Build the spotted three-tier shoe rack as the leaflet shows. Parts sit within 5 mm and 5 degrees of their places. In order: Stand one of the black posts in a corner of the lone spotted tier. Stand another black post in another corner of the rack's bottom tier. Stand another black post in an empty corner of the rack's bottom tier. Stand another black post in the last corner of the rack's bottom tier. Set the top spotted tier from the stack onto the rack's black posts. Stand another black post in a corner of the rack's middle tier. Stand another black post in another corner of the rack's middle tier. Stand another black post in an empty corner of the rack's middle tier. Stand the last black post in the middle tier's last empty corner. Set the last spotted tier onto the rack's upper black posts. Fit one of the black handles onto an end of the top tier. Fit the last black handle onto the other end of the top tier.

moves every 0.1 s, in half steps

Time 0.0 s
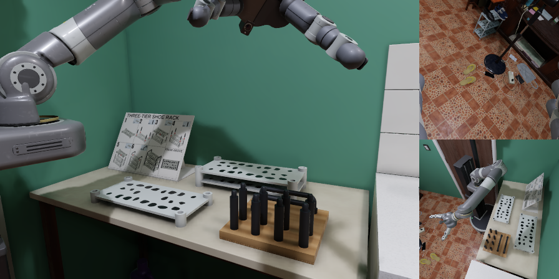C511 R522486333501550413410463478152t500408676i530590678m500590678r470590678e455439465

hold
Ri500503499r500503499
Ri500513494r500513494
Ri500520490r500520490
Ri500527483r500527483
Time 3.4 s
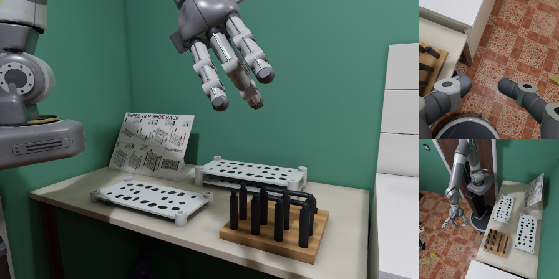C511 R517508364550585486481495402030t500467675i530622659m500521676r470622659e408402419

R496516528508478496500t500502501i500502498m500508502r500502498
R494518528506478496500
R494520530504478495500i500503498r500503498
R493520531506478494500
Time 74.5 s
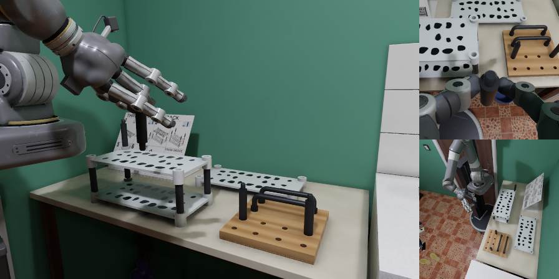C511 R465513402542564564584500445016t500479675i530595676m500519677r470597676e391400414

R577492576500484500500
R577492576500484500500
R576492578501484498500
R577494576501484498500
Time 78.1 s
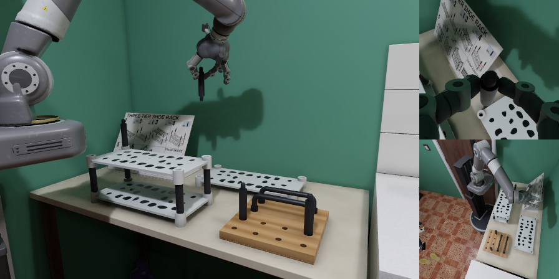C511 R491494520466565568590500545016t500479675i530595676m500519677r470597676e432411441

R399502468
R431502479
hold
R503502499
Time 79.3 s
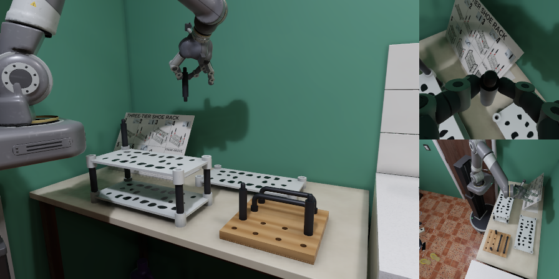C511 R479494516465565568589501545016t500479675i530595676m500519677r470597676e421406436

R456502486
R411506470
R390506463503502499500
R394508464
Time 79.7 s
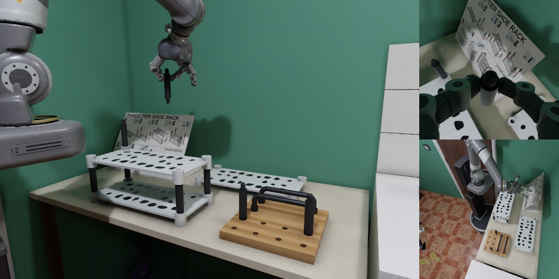C511 R460496510467564569590500544016t500479675i530595676m500519677r470597676e408402429

R402514465500502500500
R400518464
R396518463497500501500
R401522462497502501500
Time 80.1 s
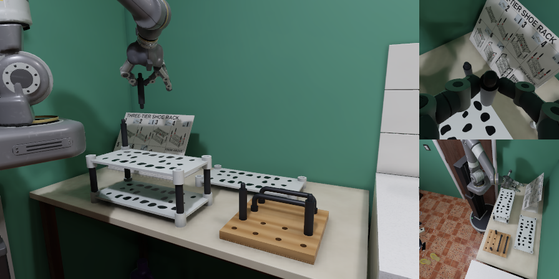C511 R438500502468565569591500542016t500479675i530595676m500519677r470597676e388400419

R405526462
R432520471
R471508487
hold
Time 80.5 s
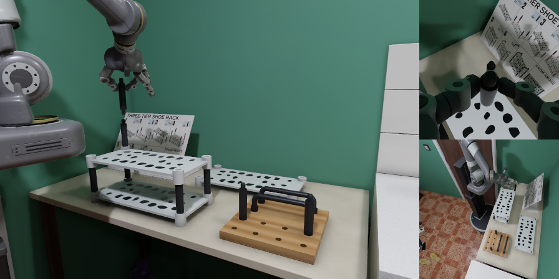C511 R425503497469565570591500541016t500479675i530595676m500519677r470597676e376402411

hold
hold
R497502501500494500500
R499504502500488500500
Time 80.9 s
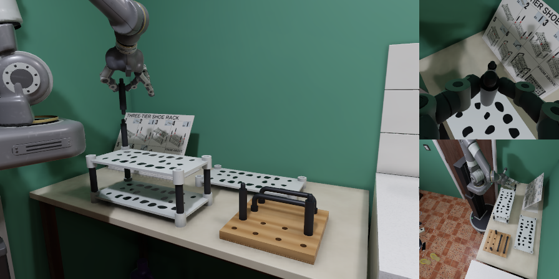C511 R425503497466565568590500545016t500479675i530595676m500519677r470597676e377402412

R497506501499480502500
R494510498501472503500
R490512499502466501500
R486514497502464501500
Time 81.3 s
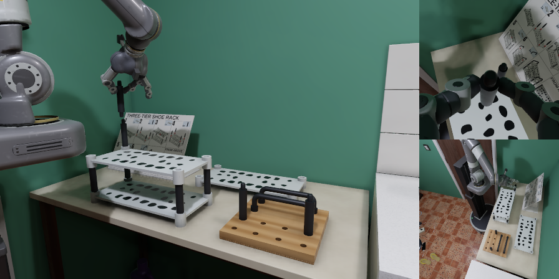C511 R424505497453564561579500561016t500479675i530595676m500519677r470597676e387400418

R480516495500464500500
R476518491500464500500
R470522489502464501500
R465526490502464501500
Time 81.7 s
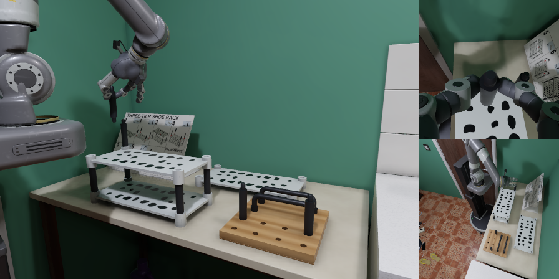C511 R417510494436563544557500582016t500479675i530595676m500519677r470597676e397400425

R459530485500466500500
R452536481500466500500
R444550478502466501500
R440560477502468501500
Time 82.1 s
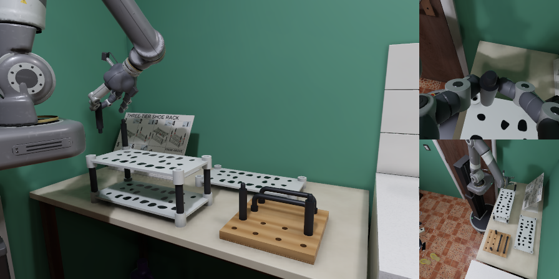C511 R405520490427563526533499594016t500479675i530595676m500519677r470597676e404402431

R451564478500476500500
R464562483501486498500
R478550490501494498500
R491534495
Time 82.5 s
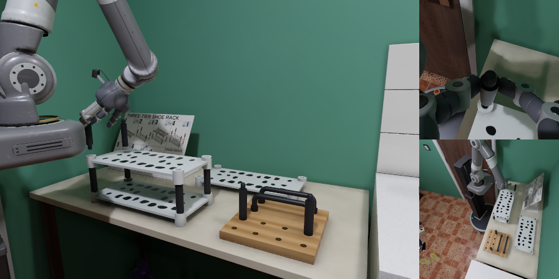C511 R398532487425563519523498597016t500479675i530595676m500519677r470597676e411404439

R498516499
R500504500
hold
hold
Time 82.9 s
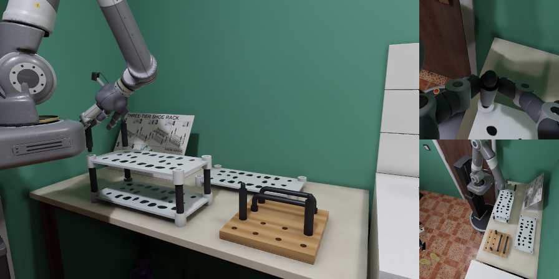C511 R398534486425563519524498597016t500479675i530595676m500519677r470597676e413405440

R501510498498500499500
R501518498
R502524501
R502526501
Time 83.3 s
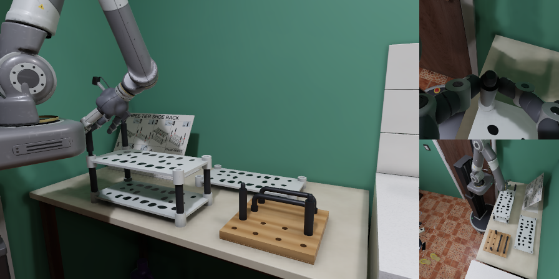C511 R398538486425563519523499597016t500479675i530595676m500519677r470597676e416406443

R500524500
R500518500t500511496m500482493
R501510498t500504499m500494498
R500504500t500499500m500501500
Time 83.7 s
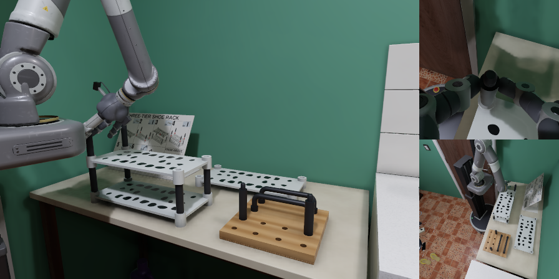C511 R398541486425563519524499597018t500478675i530595676m500520677r470597676e419408446

Rt500498500m500502500
Rt500497500m500503500
Rt500496500m500503500
Rt500493500i500514492m500506500r500513492
Ri500517491r500517490
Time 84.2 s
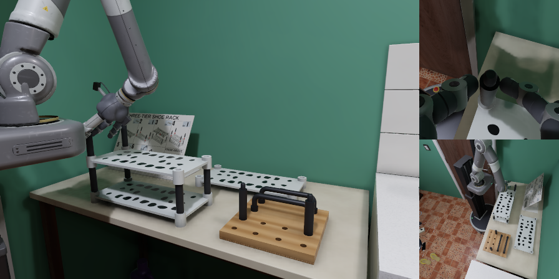C511 R398542486425564519524499597027t500474675i530598675m500524678r470599674e419408446

Ri500516490m500504500r500516490
R503498499i500514490r500516489
R510490497i500507494r500511491
R524480494i500508494r500508493
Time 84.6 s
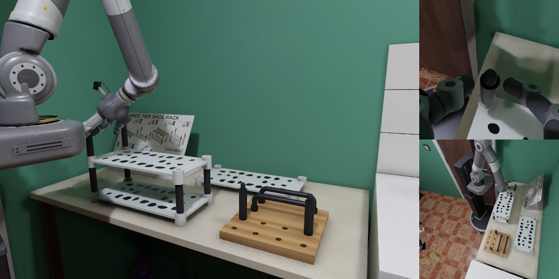C511 R399541486425564519524499597034t500470675i530615665m500528678r470620661e419407445

R544474484500504500500i500506495r500504496
R564476476500510500500
R582492468500516500500i500505496
R593508461499524502500i500505496
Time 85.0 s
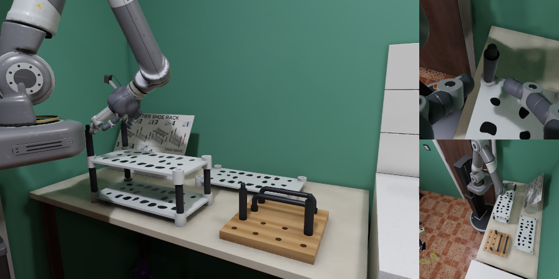C511 R413536481427564525531498595035t500470675i530618663m500528678r470624657e420407440

R595518460499528502500i500505496r500501500
R593524459499532502500i500504496
R590526458497534501500
R589526460498534499500i500503497
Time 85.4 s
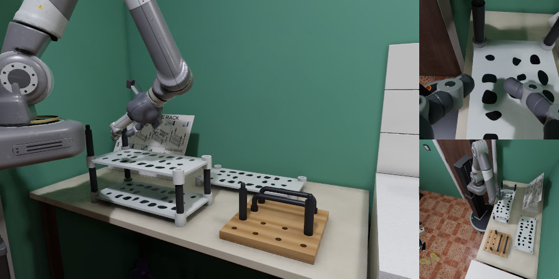C511 R434541472434563542553500585035t500470675i530621660m500528678r470625656e432411438

R586522463500536500500i500505496
R581520463500538500500
R577518464498538499500i500503497
R572514464500536500500
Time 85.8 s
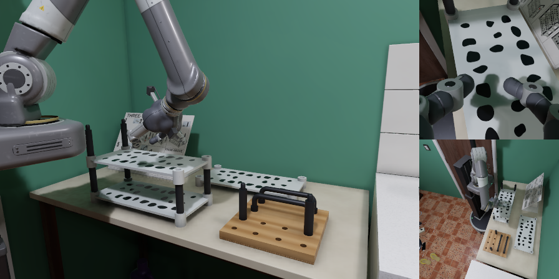C511 R452546464448562558575500566035t500470675i530625657m500528678r470625657e442416433

R572512466500536500500
R572512464500536500500e524514485
R570510464501536498500
R570510464501536498500
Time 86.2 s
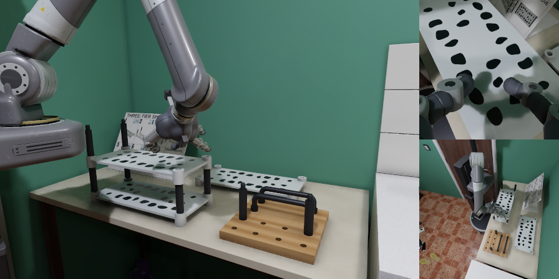C511 R469548456466562571590500543035t500470675i530625657m500528678r470625657e448420428

R570510459500538500500
R571514457500538500500
R573518456501536498500
R574522454501536498500
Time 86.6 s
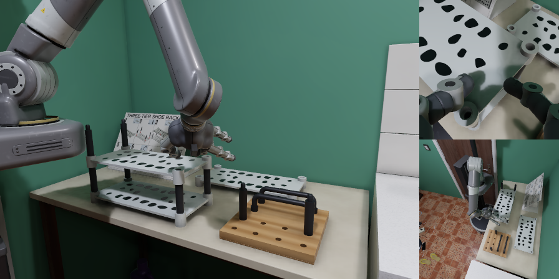C511 R483551448484562577598501519035t500470675i530625657m500528678r470625657e454424423

R575526450501538498500
R576530449501538498500
R578536447502536501500e540540483
R578542449502534501500e543546486
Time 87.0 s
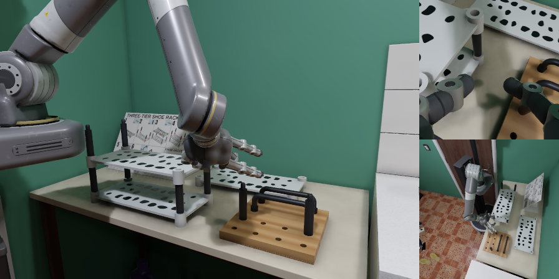C511 R503558435509561579599501488035t500470675i530625657m500528678r470625657e462432418

R574548454501532498500
R564546464501526498500
R543536481501518498500
R525526496499510497500
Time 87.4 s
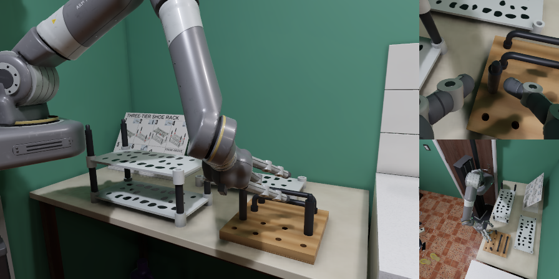C511 R518568427524559577595501469035t500470675i530625657m500528678r470625657e470442414

R510512501
R501502503
hold
hold
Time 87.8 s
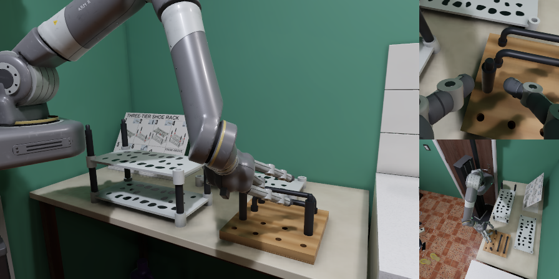C511 R519569427526560576595500468035t500470675i530625657m500528678r470625657e471443414

hold
R503508510
R508518520
R512528532
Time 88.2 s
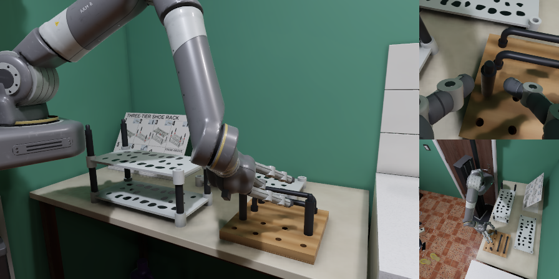C511 R520572430526560576595500468035t500470675i530625657m500528678r470625657e472444415

R512534536499502502500t500503500m500497500
R510528531t500511500m500489500
R505520521t500504499i500498502m500494498r500499501
R503510510t500501500i500500501m500499500r500499500
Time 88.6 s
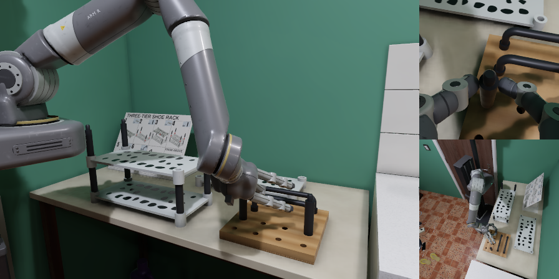C511 R522578436526560576594501467022t500476675i530624657m500521677r470625657e475448419

Rt500504501m500497501
R500500500t500503501m500498502r500501499
Rt500504500m500496500
Rt500504499m500494498r500504496
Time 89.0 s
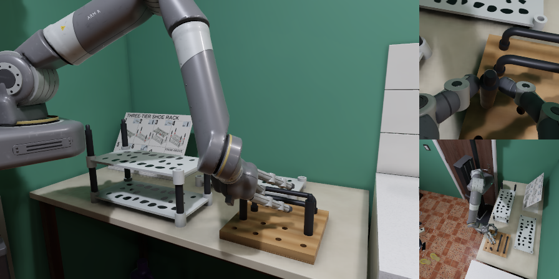C511 R522578436526560576594501467020t500477676i530623658m500520678r470622659e475449419

Rt500510496i500498502m500483493r500499500
Rt500516493i500493505m500476489r500495504
R500490500t500515494i500490508m500478491r500493505
R500480500r500494504
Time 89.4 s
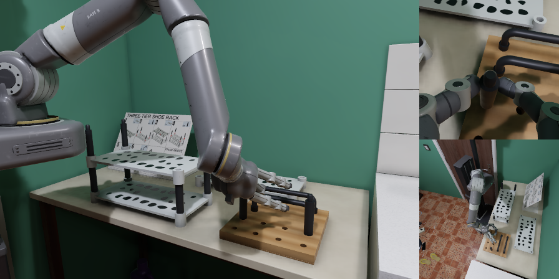C511 R522576436526560576594501467016t500479675i530616665m500519677r470611668e475448419

R498470499i500492506m500478491r500496502
R497462503i500492505
R493452514i500492505r500503498
R486442527i500493504r500504497
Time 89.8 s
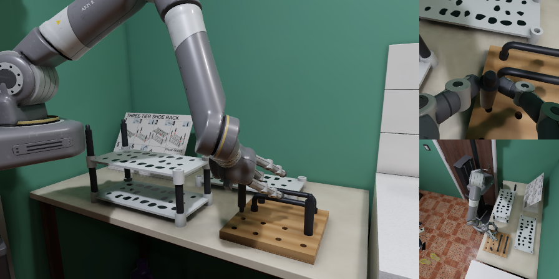C511 R521567438526560575594501467016t500479675i530606671m500519677r470604673e470441421

R476434542i500493504
R467430556e442436539
R461428560i500495502r500505497e433434540
R459428562
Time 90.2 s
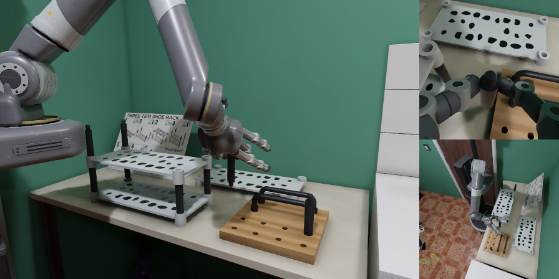C511 R514551450526560575594500467016t500479675i530599674m500519677r470604673e457427428

R457430561i500496501
R456434563i500496502
R454440564
R453448566
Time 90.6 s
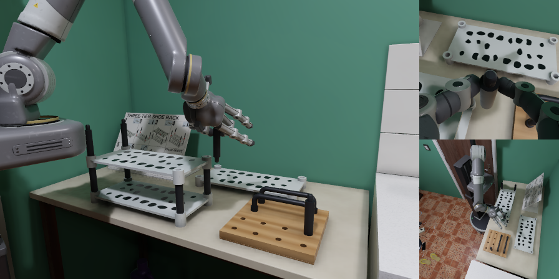C511 R504537464526560575594500467016t500479675i530595676m500519677r470608670e438413432

R458464559
R465478551
R476494536
R486506521
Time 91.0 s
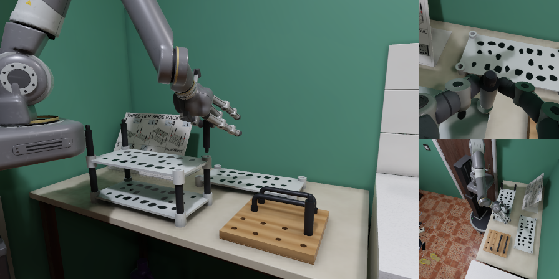C511 R497533474526560575594501467016t500479675i530595677m500519677r470608670e427408433

R495506509
hold
hold
R500508500
R499518502501500498500
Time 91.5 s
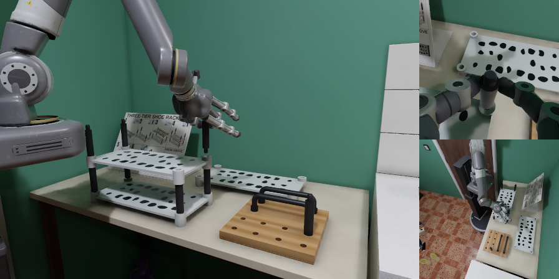C511 R496535475526560576594501467016t500479675i530595677m500519677r470608670e428409434

R499524502
R500526500
R500522500
R500518500t500511496m500483494
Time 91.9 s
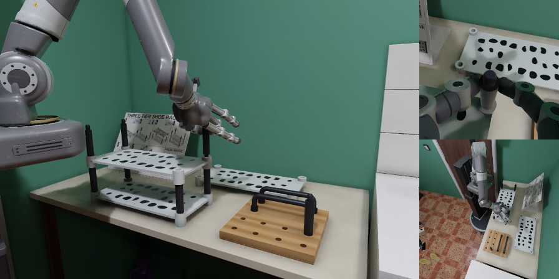C511 R496540475527560576594500467016t500479675i530595677m500519677r470608670e433411436

R498512499498500499500t500504499m500494498
Rt500499500m500501500
R500502500t500498500m500502500
Rt500497500m500502500
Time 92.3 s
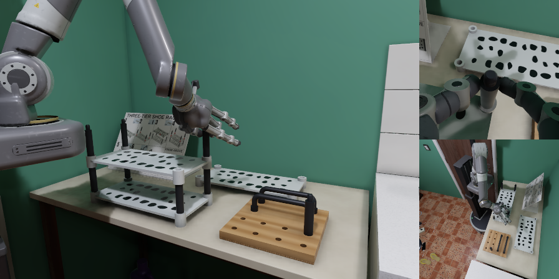C511 R496541475527560575594499467020t500477675i530595677m500521678r470608670e435412436

Rt500496500m500503500
Rt500492500i500515492m500507500r500508494
Rt500494500i500517491r500511492
Ri500517490r500508494
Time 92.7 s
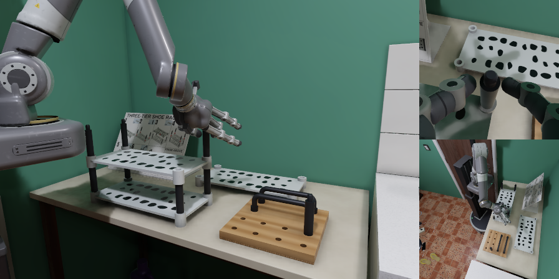C511 R496542475527560575594499467032t500471676i530606671m500527678r470612667e435412437

R499496497i500515489
R495488490i500512490r500505496
R495484477i500510492
R499484461500504500500r500505496
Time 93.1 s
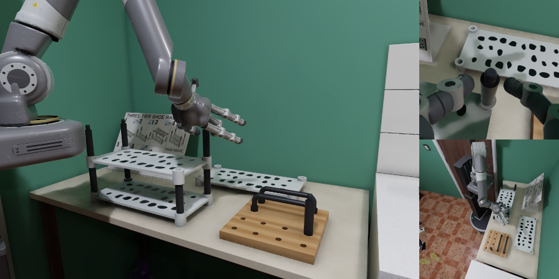C511 R496540474527560575594499467035t500470676i530620660m500528678r470617663e433411435

R510492448499510502500r500505495
R526510433499518502500r500505495
R544528424497524501500
R559538425497530503500r500503497
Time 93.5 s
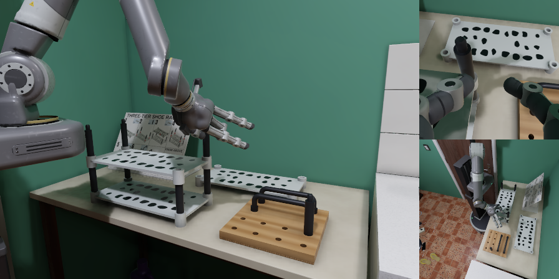C511 R501541458536561571589500455035t500470676i530625657m500528678r470620661e436412432

R564542429497532503500
R569540433497532501500r500503497
R574538435497534501500r500506495
R575536438497534501500
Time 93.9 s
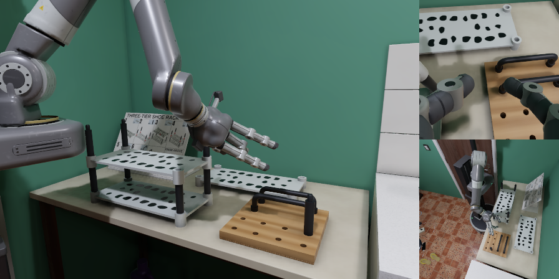C511 R517550443550563559576501435035t500470676i530625657m500528678r470619662e448419432

R575532438497534501500r500505496
R575528433497534501500r500503497
R574528431498532499500
R570530429498530499500
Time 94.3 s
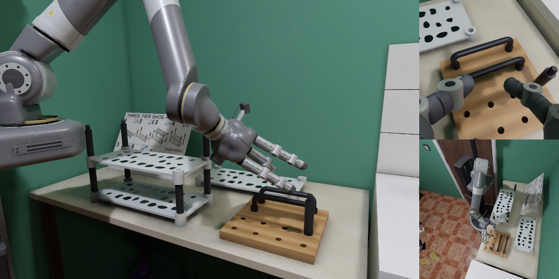C511 R534557427562564545558501418035t500470676i530625657m500528678r470624657e457428433

R567534431498530499500
R565538436498528499500
R559538447498522499500
R546532468498514499500
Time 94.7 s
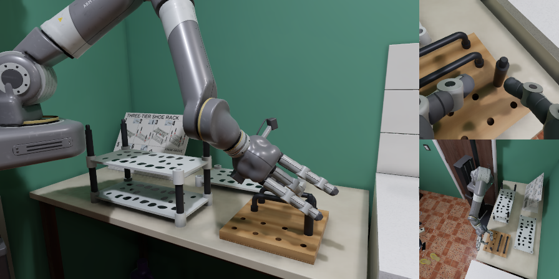C511 R548566413569565532541501409035t500470676i530625657m500528678r470625657e467438433

R527522489498508499500
R511510500
hold
hold
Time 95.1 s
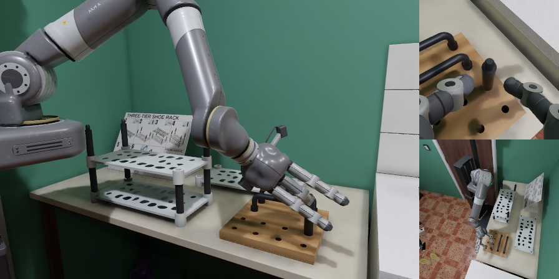C511 R552569411570565529538500408035t500470676i530625657m500528678r470625657e469441433

R509508503499502497500
R520520509
R531532513
R533536514t500504500m500496500
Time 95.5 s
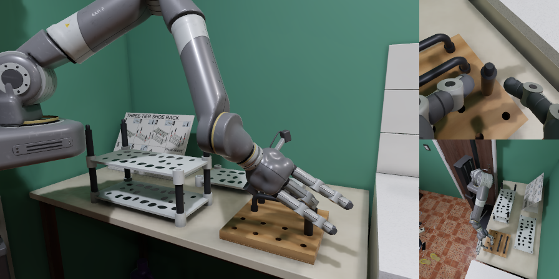C511 R556573413571564528537500407035t500470676i530625657m500528678r470625657e472446435

R528530512t500511500m500489500
R520522509t500505499i500499501m500493498r500498502
R509512503t500501500i500500499m500498500r500500501
Rt500504500m500496500
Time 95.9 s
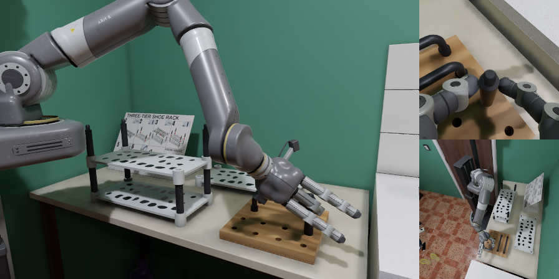C511 R561578415571564529537500407021t500476675i530624658m500521677r470624657e475451436

R500500500t500507498i500499500m500491497r500499501
Rt500514495i500498501m500479492r500495504
Rt500519492i500496503m500471486r500492507
Rt500518493i500495504r500492506
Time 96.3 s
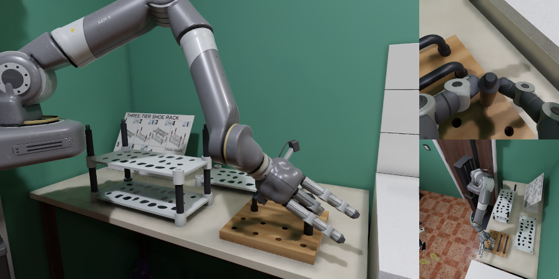C511 R561578415571564528537500407016t500479675i530615665m500518677r470620661e475451436

R498498499t500518493i500496503m500472487r500492506
R498490499i500497502r500492506
R500480500m500473488r500492505
R500470500i500499500r500492505
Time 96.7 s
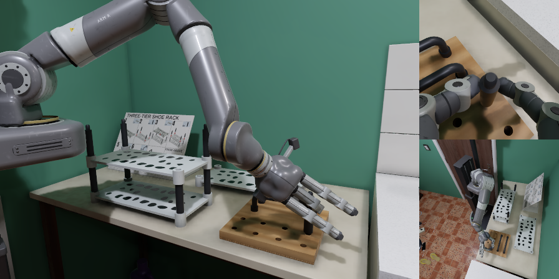C511 R561576415571564528537500407016t500479675i530607671m500518677r470610669e474450436

R497462501
R483460505500496500500t500517493r500494503
R467460509500490500500
R441458515500482500500i500505497m500474488r500495503
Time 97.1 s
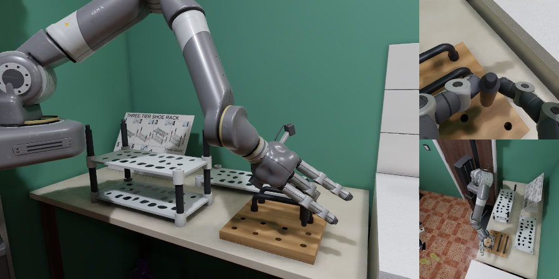C511 R558569415571564530539499408016t500479675i530603674m500518677r470603673e469442436

R422456523500474500500r500495502
R412456526500470500500
R410458525502466501500
R412462526501464503500r500497501
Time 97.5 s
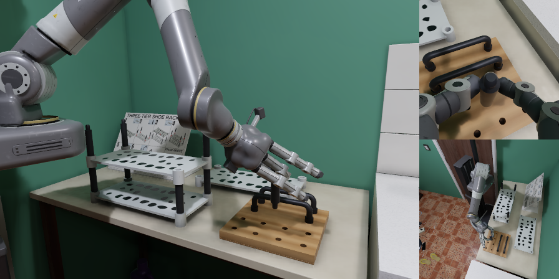C511 R538558422563564544559499419016t500479675i530607671m500518677r470597675e460430431

R414462527501462503500
R415460529502462501500
R416460527502462501500
R417460525501462503500
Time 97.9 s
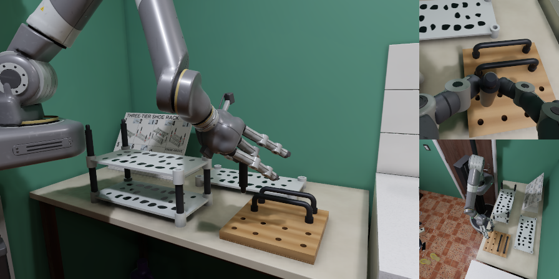C511 R519549428548564560579499438016t500479675i530607671m500518677r470594676e450421426

R417460525501462503500
R414458527502462501500
R412458526502464501500
R410460525501464503500
